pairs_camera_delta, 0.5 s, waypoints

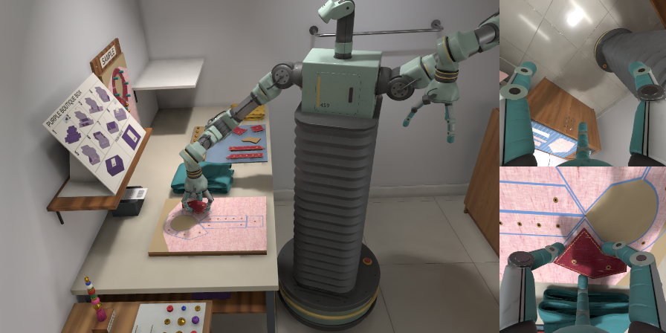R -206 157 1623, 6 84 55, -88 -22 43, 65, tips 0 -40 147, 36 21 147, -35 20 146. L 568 -125 1218, 5 83 55, -94 -14 31, 142, tips 0 82 147, 71 -41 147, -71 -41 147. Base. Camera 1073, -5 -84 -55

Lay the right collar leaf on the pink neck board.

R: position x=+0 y=+20 z=+7 grip=-14 thumb thumb_x=+0 thumb_y=+3 thumb_z=-1 index index_x=-4 index_y=-2 index_z=-1 middle middle_x=+3 middle_y=-2 middle_z=-1 | L: position x=+0 y=+0 z=+0 rotation rx=+0.0 ry=+0.0 rz=+0.0 | base forward=+0 left=+0 turn_left=+0.0
